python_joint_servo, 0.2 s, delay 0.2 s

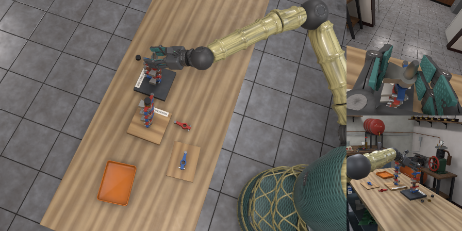R joints 123 41 64 96 -122 -52 -109, 970 -208 238, 87 -1 -50, -1 -100 0, 50. Torso joints 483. Camera 689 436 1364, 9 -36 -93, -94 -35 4
arm.servo_j([2.141, 0.722, 1.125, 1.677, -2.127, -0.915, -1.895])
arm.gripper.move(0.050)
torso.move(0.483)

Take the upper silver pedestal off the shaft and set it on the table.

arm.servo_j([2.196, 0.708, 1.152, 1.630, -2.025, -0.942, -1.987])
arm.gripper.move(0.040)
torso.move(0.482)
